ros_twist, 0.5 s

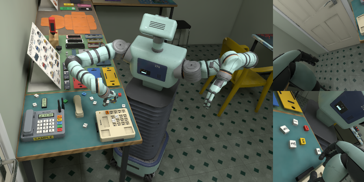R 410 -130 60, 1 0 -100, -88 47 0, 19, tips 14 18 92, 14 62 92, 6 37 62. L 377 360 274, 1 0 -100, -98 19 -1, 81, tips 13 10 103, 18 -89 104, 3 -90 105. Base. Camera 1299 288 933, -76 -23 -61, -38 92 11

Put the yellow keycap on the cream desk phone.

right_twist: {linear: {x: -0.120, y: -0.022, z: 0.002}, angular: {x: 0.00, y: -0.01, z: 1.24}}
right_gripper: {position: 0.021}
right_thumb: {thumb_x: 0.000, thumb_y: 0.000, thumb_z: -0.003}
right_index: {index_x: 0.000, index_y: 0.000, index_z: 0.000}
right_middle: {middle_x: 0.000, middle_y: 0.000, middle_z: 0.000}
left_twist: {linear: {x: 0.000, y: 0.000, z: 0.000}, angular: {x: 0.00, y: 0.00, z: 0.00}}
left_gripper: {position: 0.081}
left_thumb: {thumb_x: 0.000, thumb_y: 0.000, thumb_z: 0.000}
left_index: {index_x: 0.000, index_y: 0.000, index_z: 0.000}
left_middle: {middle_x: 0.000, middle_y: 0.000, middle_z: 0.000}
cmd_vel: {linear: {x: 0.000, y: 0.000}, angular: {z: 0.000}}
